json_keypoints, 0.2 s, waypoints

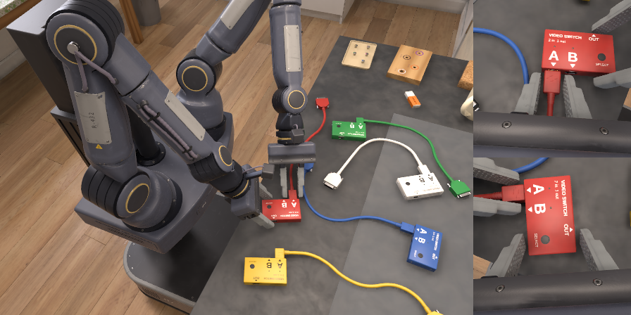R 356 -74 18, 46 18 -87, 38 -92 1, 66. L 396 -5 17, 27 -65 -71, -93 -38 0, 27. Camera 505 -470 767, -29 54 -79, 92 39 -8
{"right": {"points": [300.1, -95.9, 122.4, 339.2, -33.9, 18.1, 372.0, -113.5, 18.6]}, "left": {"points": [363.6, 73.7, 101.6, 374.5, -13.7, 16.8, 417.9, 4.1, 17.0]}}

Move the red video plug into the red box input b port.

{"right": {"points": [300.2, -96.4, 122.0, 347.1, -52.6, 18.0, 364.3, -95.3, 18.0]}, "left": {"points": [363.3, 75.0, 100.7, 374.7, -13.4, 17.0, 418.0, 4.6, 17.0]}}
